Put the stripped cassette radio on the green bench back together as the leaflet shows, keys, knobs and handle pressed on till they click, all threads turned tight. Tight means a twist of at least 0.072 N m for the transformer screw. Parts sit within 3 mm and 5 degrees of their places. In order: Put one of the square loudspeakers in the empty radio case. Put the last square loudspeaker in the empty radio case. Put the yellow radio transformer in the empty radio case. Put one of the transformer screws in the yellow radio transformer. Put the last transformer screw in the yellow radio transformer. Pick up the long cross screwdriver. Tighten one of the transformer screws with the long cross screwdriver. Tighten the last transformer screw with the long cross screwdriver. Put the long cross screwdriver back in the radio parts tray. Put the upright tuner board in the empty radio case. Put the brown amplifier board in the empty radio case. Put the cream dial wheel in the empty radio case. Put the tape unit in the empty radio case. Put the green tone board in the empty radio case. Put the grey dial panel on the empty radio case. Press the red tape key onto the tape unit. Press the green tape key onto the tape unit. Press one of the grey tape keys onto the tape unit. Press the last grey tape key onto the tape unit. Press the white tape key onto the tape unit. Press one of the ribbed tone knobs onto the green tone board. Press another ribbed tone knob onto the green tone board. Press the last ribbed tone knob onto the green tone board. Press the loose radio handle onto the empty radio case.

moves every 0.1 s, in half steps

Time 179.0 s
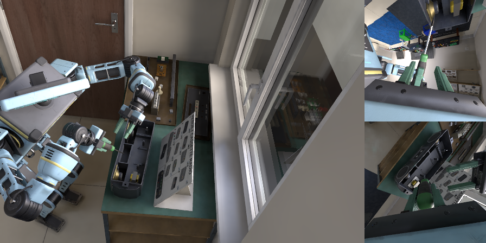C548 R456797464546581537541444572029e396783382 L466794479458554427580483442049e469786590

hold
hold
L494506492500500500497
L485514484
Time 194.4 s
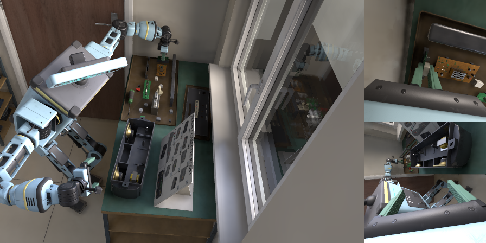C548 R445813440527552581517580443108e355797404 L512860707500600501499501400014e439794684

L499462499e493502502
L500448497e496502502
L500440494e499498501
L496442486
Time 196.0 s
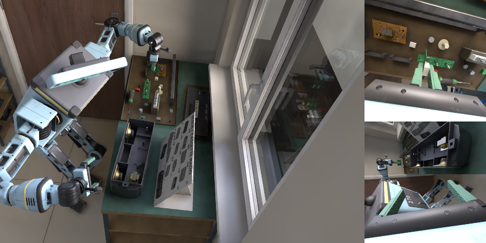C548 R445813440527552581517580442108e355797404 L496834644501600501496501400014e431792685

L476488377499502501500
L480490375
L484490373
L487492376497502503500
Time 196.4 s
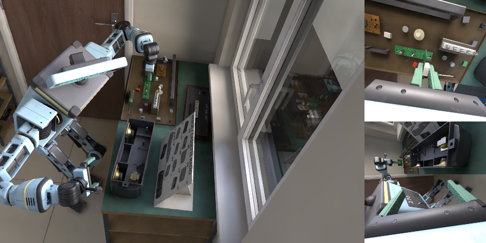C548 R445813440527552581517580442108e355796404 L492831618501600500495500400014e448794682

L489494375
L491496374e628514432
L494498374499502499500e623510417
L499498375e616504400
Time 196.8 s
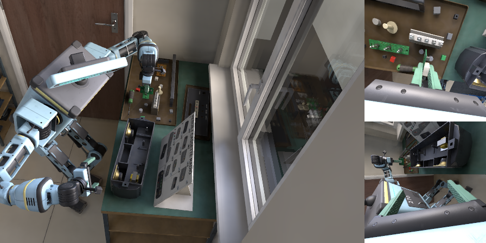C548 R445813440527552581517580442108e355797404 L490831590501600500494500400014e475797667

L501500375
L503500377
L501500375499502501500e575484382
L503500377e560476379
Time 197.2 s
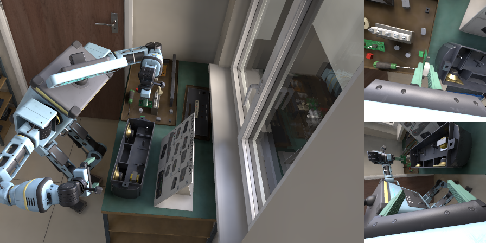C548 R445813440527552581517580442108e355797404 L491830563500600500493500400014e496796641

L503500377499502499500e548482377
L504500378e537492380
L503502385e523476390
L503506404e512474411
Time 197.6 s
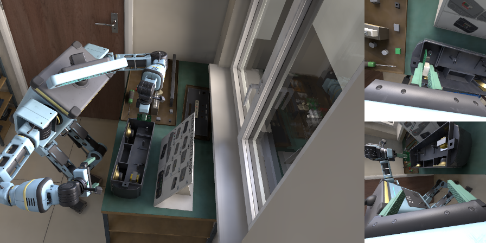C548 R445813440527552581517580443108e355797404 L491831538500600500492500400014e504792615

L503510425499502499500e506488433
L503522449e503506454
L504536469e503520473
L503540481e502520491
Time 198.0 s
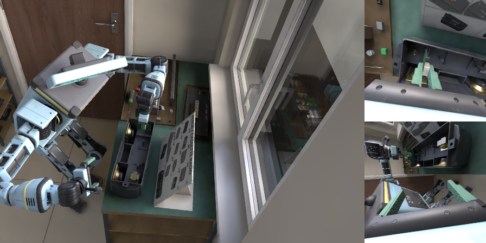C548 R445813440527552581517580443108e355797404 L491837528500600499491499400014e505792603

L501536493
L501520499
hold
hold
L500500500
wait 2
L501502499
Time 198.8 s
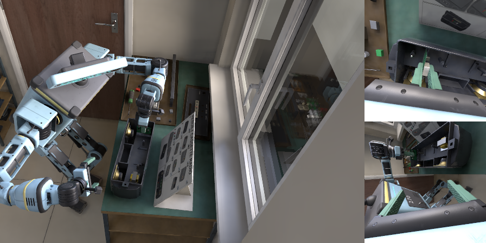C548 R445813440527552581517580443108e355797404 L492841527500600499491499400014e505795603

L503504497
L503506494
L503506494500502500500
L501506496
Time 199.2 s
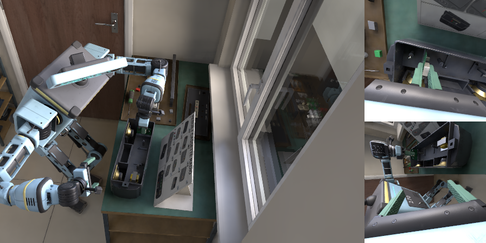C548 R445813440527552581517580443108e355797404 L492842526500600499491499400014e505795602

L501508499
L501508499
L500508500
L500510500
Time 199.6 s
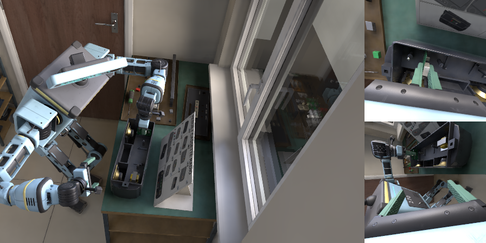C548 R445813440527552581517580443108e355797404 L492843526500600499491499400014e505796602

L500512500
L500510500
L500510500
L500510500
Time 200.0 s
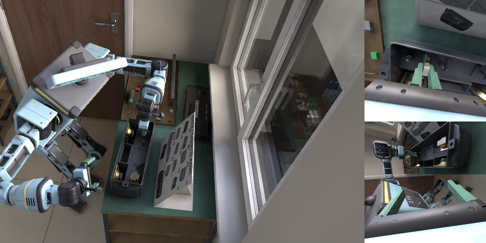C548 R445813440527552581517580443108e355797404 L492846526500600499491499400014e505797602

L500510500
L500510500
L500510500
L500508500
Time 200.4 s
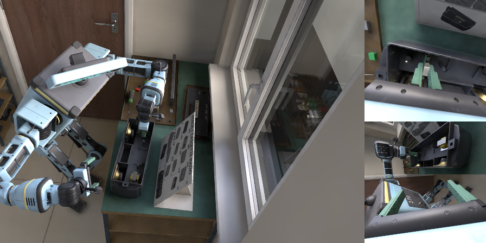C548 R445813440527552581517580443108e355797404 L492848526500600499491499400014e505799602

L500508500
L500506500
hold
hold
L500500500
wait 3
L500500500500500500510
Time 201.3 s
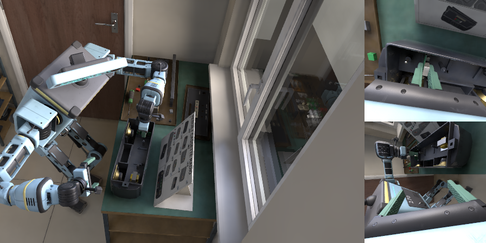C548 R445813440527552581517580443108e355797404 L492849526500600499491499400014e505799602

L500500500500500500508
hold
hold
L500494500
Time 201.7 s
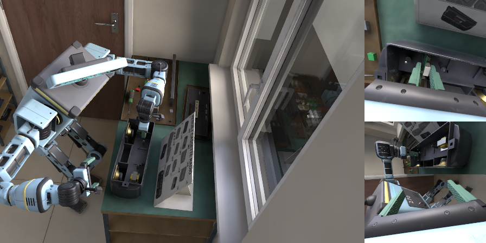C548 R445813440527552581517580443108e355797404 L492848526500600499491499400022e505799602

L500480500
L499460501
L500434506500502500500
L502424515500504500500
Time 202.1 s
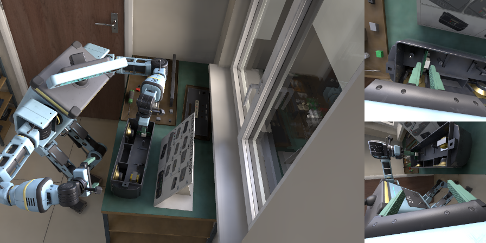C548 R445813440527552581517580443108e355797404 L492838527500600499490499401022e505795602

L503432530500508500500
L504448544500512500503
L505464558500516500500
L509480575500520500500
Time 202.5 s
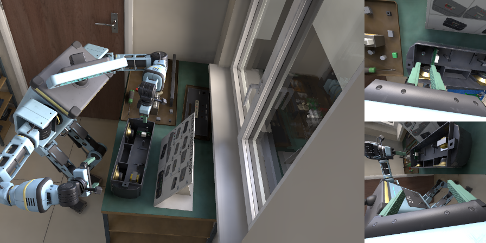C548 R445813440527552581517580443108e355797404 L493828537501600498479498402025e505789611

L510498594501524501500
L510510608501528501504
L511516617500532500500e463516620
L512518618500532500500e452516620
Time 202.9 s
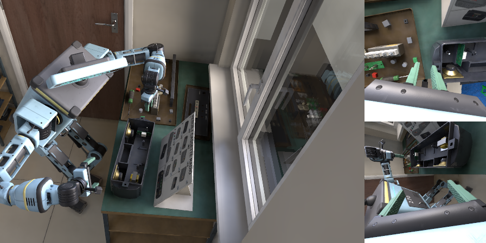C548 R445813440527552581517580443108e355797404 L496830561501600498459499409029e499793634

L512520618500532500500e440516615
L512520618501532501505e430514612
L511518620503532500500
L511518620501534499500
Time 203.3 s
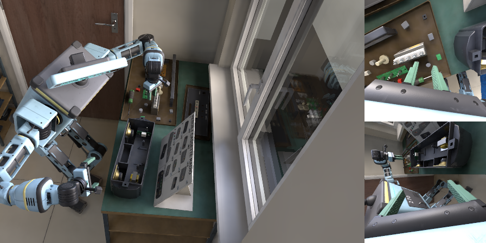C548 R445813440527552581517580443108e355797404 L498834587500600499438499422034e484796658

L511518620500534500500
L512518618500532500504
L514518620500532500500
L512518618501532499500
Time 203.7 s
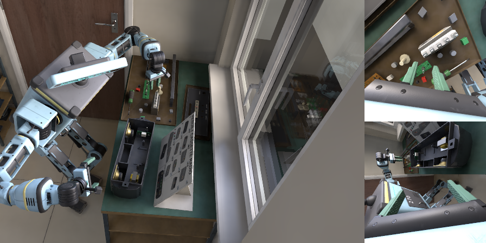C548 R445813440527552581517580443108e355797404 L501838613500600499421499439038e462797676

L511518620501532499500
L511518620501534499505e415496532
L511520620500534500500e423496523
L512520618500532500500e434496516
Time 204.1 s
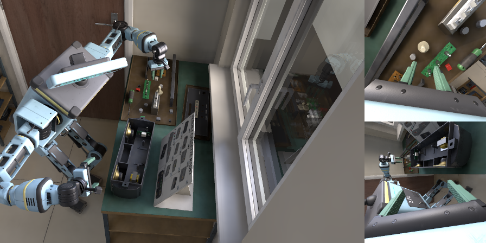C548 R445813440527552581517580443108e355797404 L504842639500600499408499460043e442795683

L511518620503532500500e447500512
L511518620501534499504
L512518618501534499500
L511520617503532500500
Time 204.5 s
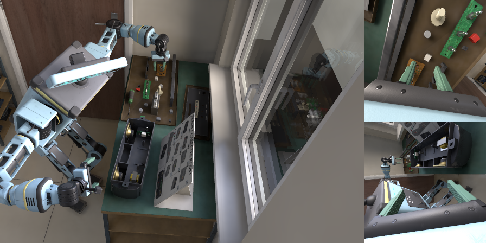C548 R445813440527552581517580443108e355797404 L506846662500600499402500481047e432795685

L510516606501530499500
L509514589500524500503e494502500
L508514563500518500500e503506500
L505516539503512500500e503504500
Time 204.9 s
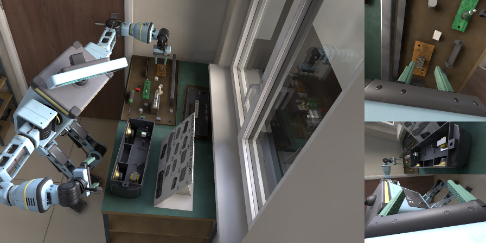C548 R445813440527552581517580443108e355797404 L508850683500600499400500500050e431795685

L502520518
L500520506
L501512501
hold
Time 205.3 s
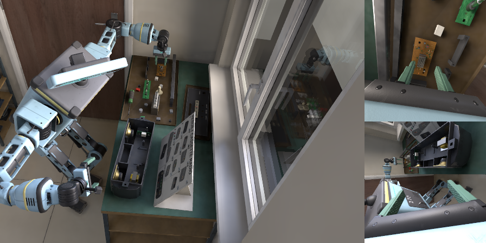C548 R445813440527552581517580443108e355797404 L508853684500600500400500501050e431795685

L501500499
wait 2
L503504500500502500495
L507510501499502499484
L511518502
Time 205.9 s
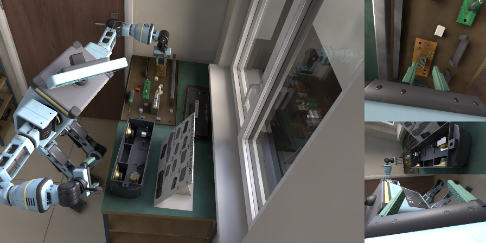C548 R445813440527552581517580443108e355797404 L509854684500600500400500502034e432795685

L513524504
L509532502
L504534501
L503530500
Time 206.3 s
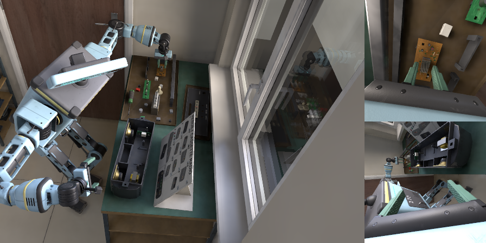C548 R445813440527552581517580443108e355797404 L511859685500600500400500502034e434795685

L500524500500500500500
hold
L500504500
hold
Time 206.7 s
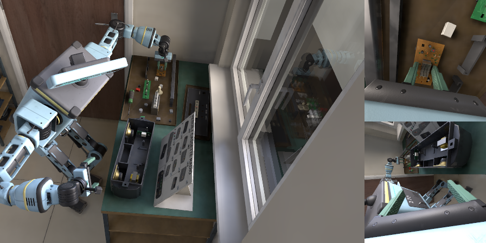C548 R445813440527552581517580443108e355797404 L511863685500600499400500502034e435795685

L500500500500500500477
hold
hold
hold
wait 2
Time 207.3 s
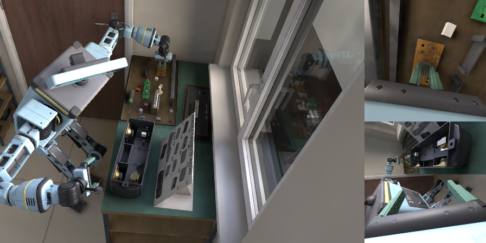C548 R445813440527552581517580443108e355797404 L511863685500600499400500502019e435795685

L500482500
L500462497
L498448487e493506502
L494444476e493506502
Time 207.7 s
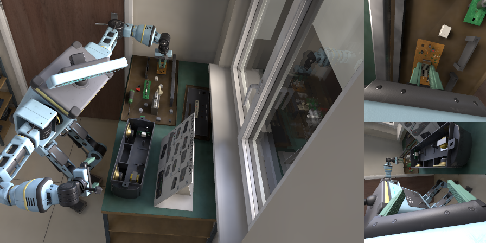C548 R445813440527552581517580443108e355797404 L511856683500600500400500502019e433795685

L491452459
L485462441
L478470416499502501500
L474472397
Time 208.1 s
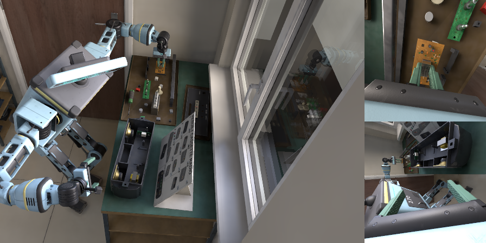C548 R445813440527552581517580443108e355796404 L508848674501600500400501502019e431794685

L474472385e506504500
L472472381499502501500e517510499
L470472380
L470472380
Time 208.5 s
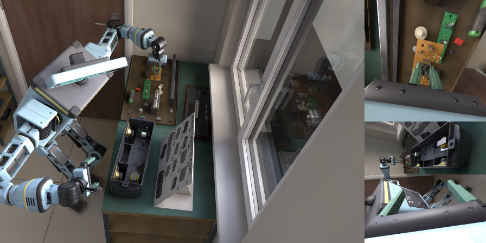C548 R445813440527552581517580442108e355796404 L501841646500600500400500503019e435795685

L472474378499502501500
L472474378
L472474378499502501500
L475474378
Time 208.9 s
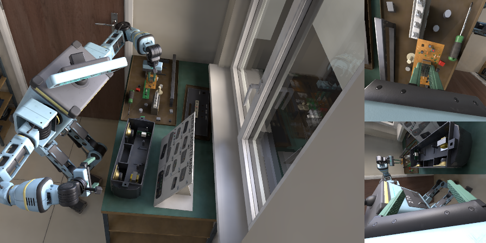C548 R445813440527552581517580442108e355797404 L495836620500600500400500504019e450795681

L477478378497502500500
L479480377
L483482375500502500500e623496417
L486484375e618488401
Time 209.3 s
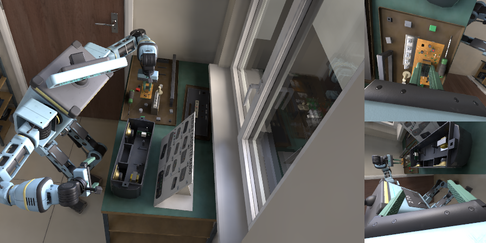C548 R445813440527552581517580442108e355797404 L490831593500600499400500506019e475796667

L489488375500502500500
L490492376
L494494374497502500500
L497496374e562486373
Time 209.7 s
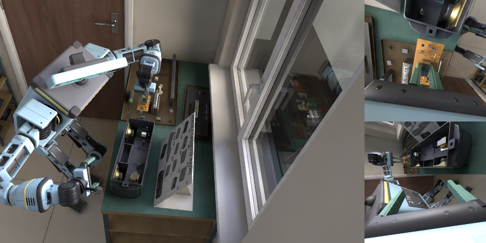C548 R445813440527552581517580442108e355797404 L488829566500600499400500507019e496794641

L501498375499502499500
L503498377
L503498374499502499500
L503500374
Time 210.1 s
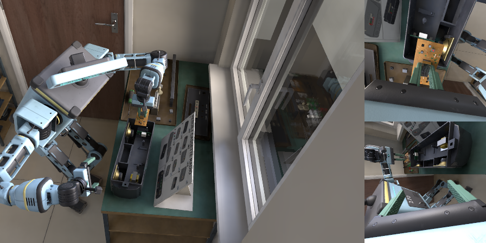C548 R445813440527552581517580442108e355797404 L488829539500600499400500508019e504791613

L503500374499502499500
L503500377e494488387
L505504384497502500500e485488393
L505508395
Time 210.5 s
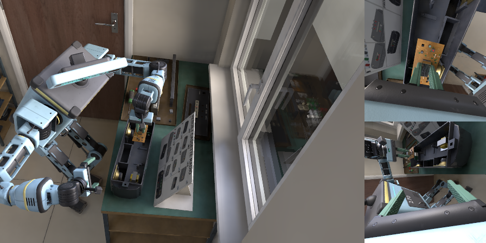C548 R445813440527552581517580442108e355797404 L488829512500600499400500509019e503789587

L505522416499502499500
L503536436
L505552456
L505562470
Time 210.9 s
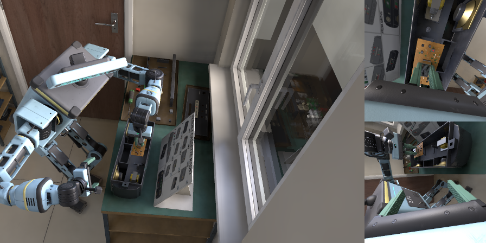C548 R445813440527552581517580442108e355797404 L488836497500600499401500510019e500792573

L503558484
L501544496
L501524501
hold
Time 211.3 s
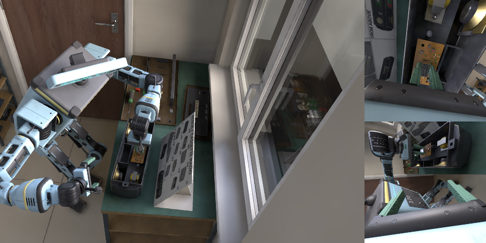C548 R445813440527552581517580443108e355797404 L489846495500600499401501510019e500797572

hold
L500500500
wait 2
L503502500
L504504498
L506508500
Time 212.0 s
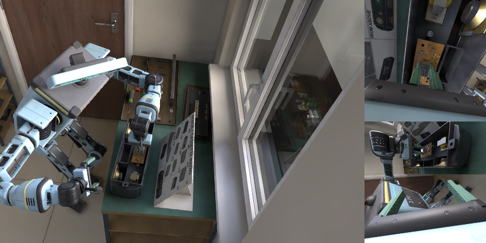C548 R445813440527552581517580443108e355797404 L489847495500600499401501510019e500798572

L506508500
L506508500
L506508500
L506508500
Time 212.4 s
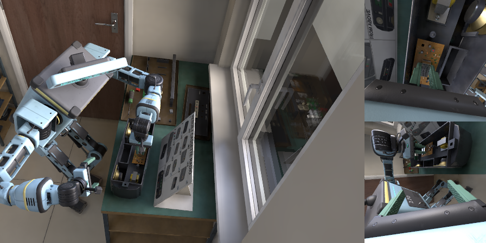C548 R445813440527552581517580443108e355797404 L490848495501600499401501510019e500799572

L503508500
L501508501
L500508500
L500508500
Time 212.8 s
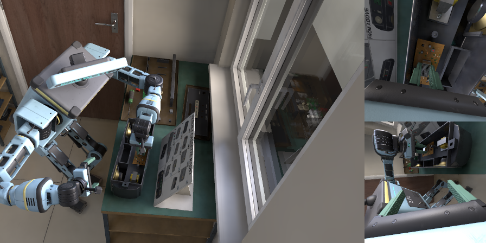C548 R445813440527552581517580443108e355797404 L491850495500600499401501510019e500800572

L500510500
L500508500
L500508500
L500508500
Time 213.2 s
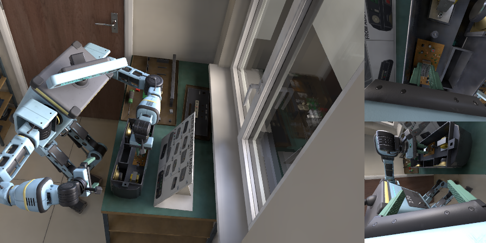C548 R445813440527552581517580443108e355797404 L491852495500600499401501510019e500801572

L500506500
L500508500
hold
L500500500500500500500
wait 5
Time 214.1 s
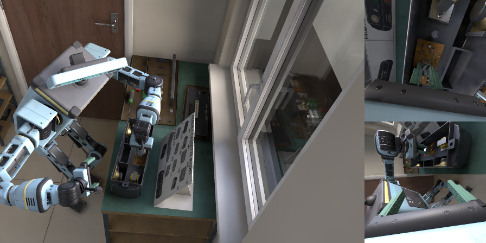C548 R445813440527552581517580443108e355797404 L491852495500600499401500510019e500801572

L500500500500500500510
L500500500500500500508
hold
L500488500
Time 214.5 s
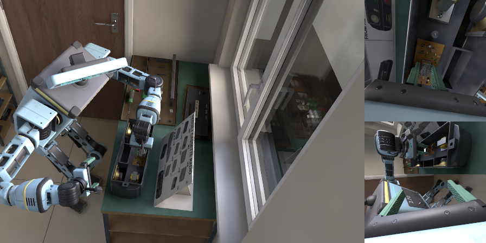C548 R445813440527552581517580443108e355797404 L491852495500600499401500510027e500801572

L500470503
L501448511500498500500
L504434522500496500500
L506434538500494500500
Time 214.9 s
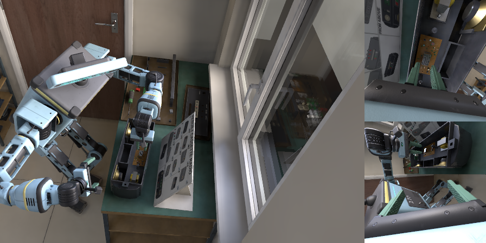C548 R445813440527552581517580443108e355797404 L491840499500600499400501508027e500796574

L507444552500492500503
L511458572500488500500
L514470593501484501500
L515478607501482501500
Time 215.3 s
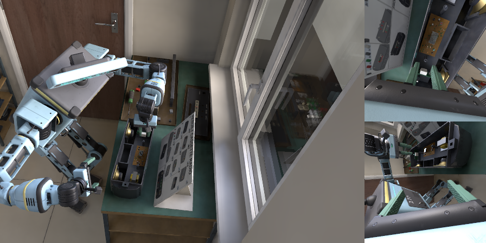C548 R445813440527552581517580443108e355797404 L494832516501600499400501498030e504792589

L517482617501482501504
L517484619501480501500
L518486621501480501500
L518488621501480501500e482496623
